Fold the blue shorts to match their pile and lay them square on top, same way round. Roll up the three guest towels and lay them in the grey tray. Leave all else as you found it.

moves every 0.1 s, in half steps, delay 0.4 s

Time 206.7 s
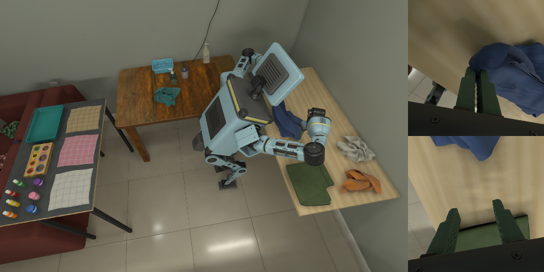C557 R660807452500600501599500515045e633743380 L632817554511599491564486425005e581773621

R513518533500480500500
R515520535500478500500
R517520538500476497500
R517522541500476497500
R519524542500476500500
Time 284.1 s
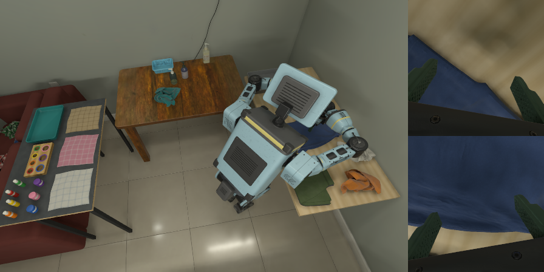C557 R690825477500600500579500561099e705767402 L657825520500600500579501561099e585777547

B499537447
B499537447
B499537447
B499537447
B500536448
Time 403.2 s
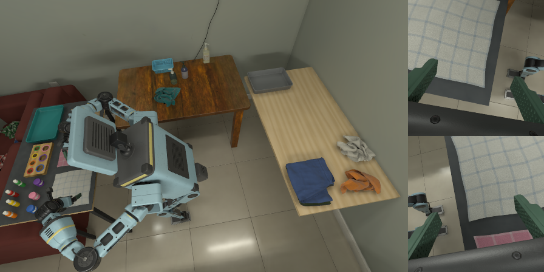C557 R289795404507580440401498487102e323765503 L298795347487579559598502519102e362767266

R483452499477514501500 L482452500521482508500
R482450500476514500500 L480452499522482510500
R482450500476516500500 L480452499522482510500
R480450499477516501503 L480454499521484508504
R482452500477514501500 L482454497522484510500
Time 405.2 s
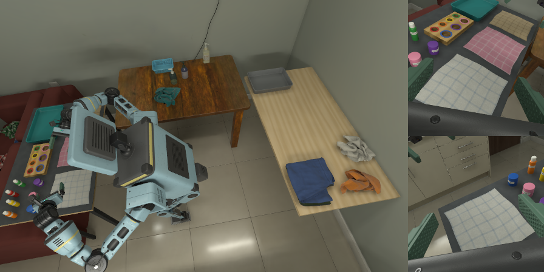C557 R279766404482543412402497519108e331766513 L288766347451543575584503554109e364786265

Le473542542
Le473540545
Le471540552
Le471538555
R496490501494504500500 L496490501504496502500e479528545
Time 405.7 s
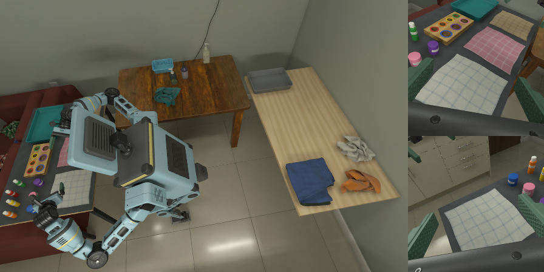C557 R279766404482543412402497519108e331766513 L288766347450543576584503554109e357798273

R490472501484510500500 L490474501512488505500e480524544
R489462502481514503500 L489462499516484510500e472530570
R487460503481514506500 L487460498515482511500e465532590
R487460506481514506500 L485462495513480512500e469522583
R487464506483514507500 L486466493511478512500e479512567
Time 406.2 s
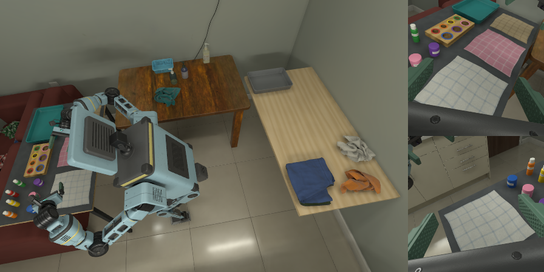C557 R278764404480540411402498521108e332766514 L287764347448540575583502556109e350808286

R488464505484514509500 L489466491509478513500e484506554
R490466506485514508500 L491466490509480513500e487504546
R490470506486512505500e514482509 L491470490509482510500e491504538
R491472502487510506500e521460508 L492472491509482510500e494502532
R491476502487510506500e527440506 L492474491508484512500e495502531
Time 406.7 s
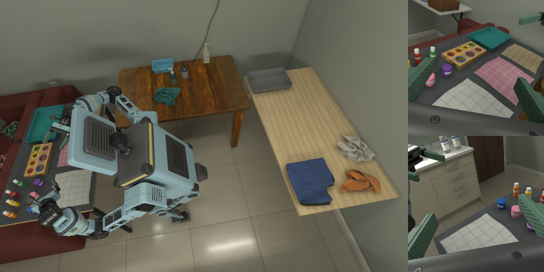C557 R275753405466523409406497535108e334766516 L284754345431524568571502571109e342815306

R493474504487512506500e532428503 L494474490506484510500e495502531
R493474507487512506500e531430499 L494476490508484509500e495502528
R494478505488510505500 L495476491509484510500e497502527
R493480507488510505500 L494478490508484509500e498504525
R493478507488510505500e516464494 L495480488505484509500e499502523
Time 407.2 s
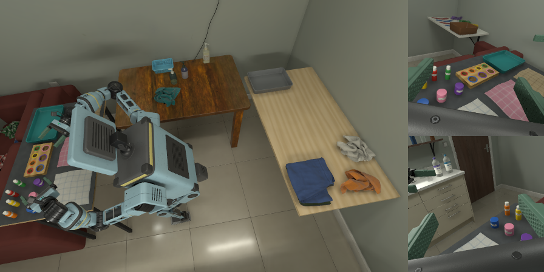C557 R272746407455509411411497545108e339757518 L281746342419511557558503582109e340816317

R493482507488510505500e506488498 L496482490505486509500e499504523
R493486507491510505500e501500499 L496484493507488507500e499504523
R494488505493508504500e500502500 L498486494507490507500e499502517
R496492504e499502501 L499492496e499502508
R499498501e499502501
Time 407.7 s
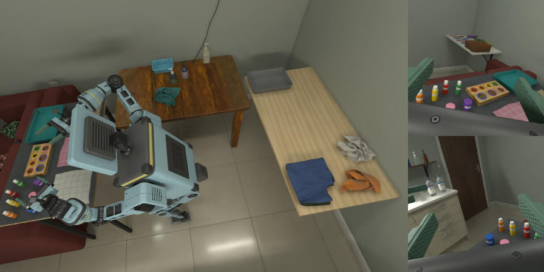C557 R270739408446496416416499554108e346742517 L280740339410499544544502590109e339816324

L500500500
hold
hold
hold
B500500502
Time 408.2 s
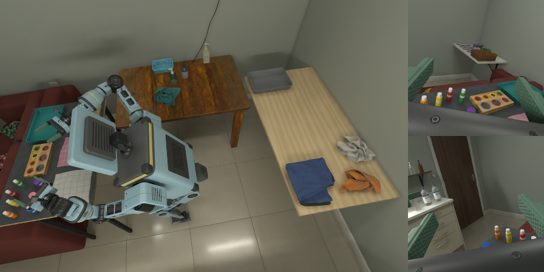C557 R269737409442491419419499558108e346742517 L279737338408494539539500592109e339816328

B500501507
B500501512
R501500499500502500500 B500501518
R500500500 B501502524
R500500500500500500500 B501503531
B501503536
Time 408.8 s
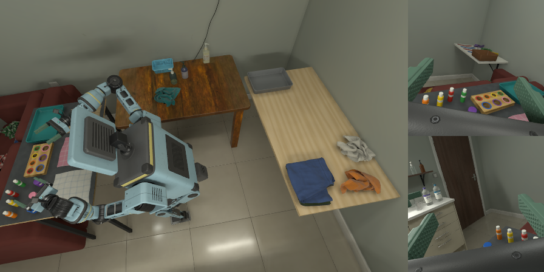C557 R269737407443491418418499557108e345742517 L280738336408494538538500592109e340816327

B500503541
B500504546
B501504551
B501504555
B501505559
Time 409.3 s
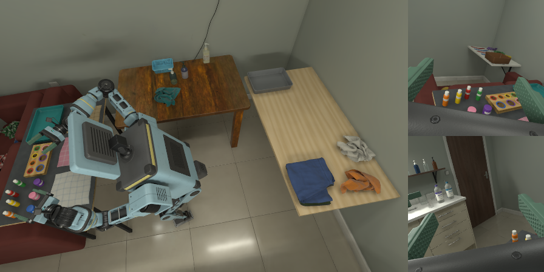C557 R269737389452491413412499548108e333741507 L288738319404494527527500596109e347816318

B501505563
B501505568
B501506571
B501506574
B501506576
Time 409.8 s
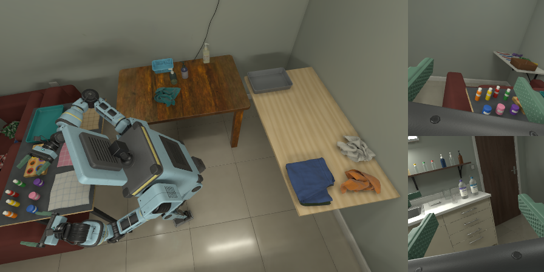C557 R274737355472491405404499528108e313741485 L307738291400494507507500600109e364816303

B501506579
B501507581
B501507582
B501507582
B500506584
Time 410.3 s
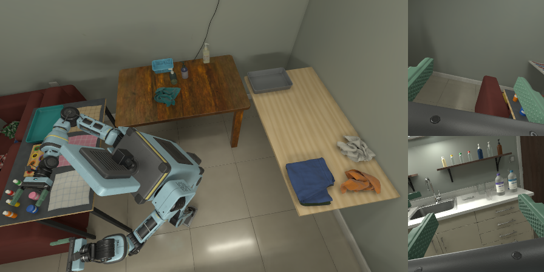C557 R292737313500491400400499500108e293741449 L342738261402494479479500598109e393816288

B500506585
B501507584
B502507583
B501507582
B501506580
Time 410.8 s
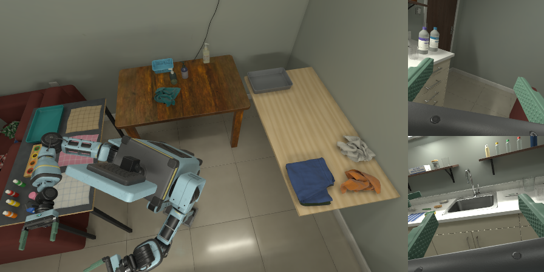C557 R325737273531491405405499469108e284741404 L389738239414494449449500586109e429816281

B501506579
B501506577
B501506574
B501506571
B501505567
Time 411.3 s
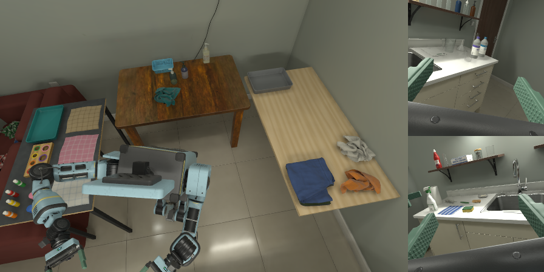C557 R370737246559491420420499441108e289741356 L441738234434494425425500566109e465816286

B501505564
B500505560
B500505555
B501504551
B501503546
